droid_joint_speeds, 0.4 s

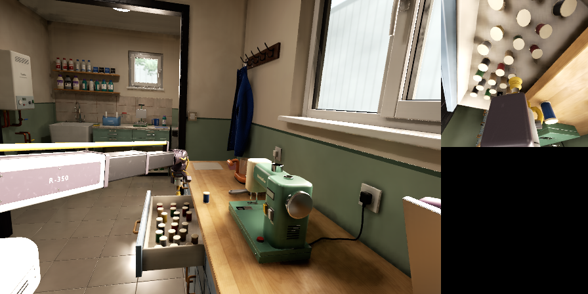R joints 31 83 178 181 0 -83 -71, 760 -434 880, 0 0 -100, 63 -77 0, 40. Torso joints 674. Camera -391 -369 1337, 96 -22 -18, -21 -98 6

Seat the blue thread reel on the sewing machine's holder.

[0.22, 0.17, 0.007, 0.007, 0.00, -0.17, -0.22, 0.00, 0.000]
